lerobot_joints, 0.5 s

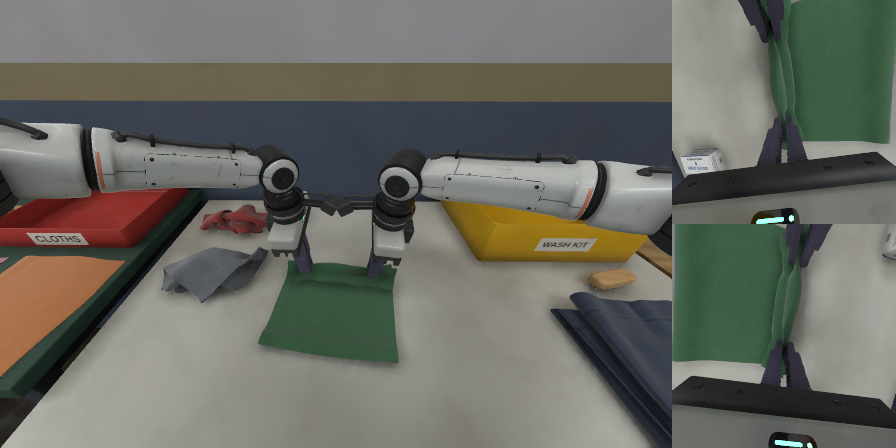R joints 98 24 -101 86 90 -74 -22, 552 -82 41, 20 7 -98, 98 -10 19, 8. L joints 108 18 -117 80 106 -62 -40, 568 68 40, 18 -11 -98, -98 10 -19, 9. Torso joints 284. Base. Head 0 36. Camera 158 0 449, 81 0 -58, 0 -100 0
{"right_j1.pos": 98.4, "right_j2.pos": 24.2, "right_j3.pos": -100.9, "right_j4.pos": 86.4, "right_j5.pos": 89.7, "right_j6.pos": -74.1, "right_j7.pos": -22.1, "right_grip.pos": 6, "left_j1.pos": 108.0, "left_j2.pos": 18.1, "left_j3.pos": -116.9, "left_j4.pos": 80.0, "left_j5.pos": 105.8, "left_j6.pos": -62.4, "left_j7.pos": -39.5, "left_grip.pos": 7, "t1.pos": 283.6, "forward.pos": 0.0, "left.pos": 0.0, "turn_left.pos": 0.0, "pan.pos": 0.1, "tilt.pos": 35.6}

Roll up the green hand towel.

{"right_j1.pos": 99.4, "right_j2.pos": 25.1, "right_j3.pos": -101.7, "right_j4.pos": 89.8, "right_j5.pos": 87.2, "right_j6.pos": -73.0, "right_j7.pos": -19.4, "right_grip.pos": 4, "left_j1.pos": 109.6, "left_j2.pos": 19.5, "left_j3.pos": -117.8, "left_j4.pos": 84.3, "left_j5.pos": 102.7, "left_j6.pos": -59.7, "left_j7.pos": -35.8, "left_grip.pos": 3, "t1.pos": 283.1, "forward.pos": 0.1, "left.pos": 0.0, "turn_left.pos": 0.0, "pan.pos": 0.0, "tilt.pos": 35.6}
